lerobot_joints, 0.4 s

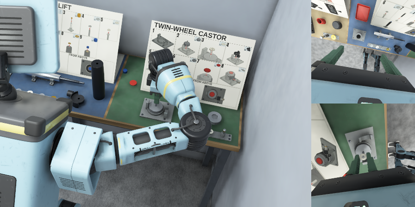R joints 132 69 -93 104 -88 94 -54, 499 -401 81, 0 -3 -100, -100 1 0, 21. L joints 161 42 -96 87 -64 110 -132, 513 262 317, 0 0 -100, 0 -100 0, 110. Torso joints 279. Base. Camera -435 -490 1175, 64 6 -77, 19 -98 8
{"right_j1.pos": 132.0, "right_j2.pos": 68.6, "right_j3.pos": -92.9, "right_j4.pos": 104.4, "right_j5.pos": -87.6, "right_j6.pos": 94.0, "right_j7.pos": -53.8, "right_grip.pos": 19, "left_j1.pos": 161.1, "left_j2.pos": 42.4, "left_j3.pos": -95.8, "left_j4.pos": 87.0, "left_j5.pos": -63.6, "left_j6.pos": 109.7, "left_j7.pos": -132.1, "left_grip.pos": 100, "t1.pos": 279.1, "forward.pos": 0.0, "left.pos": 0.0, "turn_left.pos": 0.0}

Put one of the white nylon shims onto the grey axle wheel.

{"right_j1.pos": 131.6, "right_j2.pos": 68.4, "right_j3.pos": -92.9, "right_j4.pos": 104.5, "right_j5.pos": -87.8, "right_j6.pos": 93.5, "right_j7.pos": -53.6, "right_grip.pos": 17, "left_j1.pos": 161.1, "left_j2.pos": 42.4, "left_j3.pos": -95.7, "left_j4.pos": 87.0, "left_j5.pos": -63.6, "left_j6.pos": 109.7, "left_j7.pos": -132.1, "left_grip.pos": 100, "t1.pos": 279.1, "forward.pos": 0.0, "left.pos": 0.0, "turn_left.pos": 0.0}
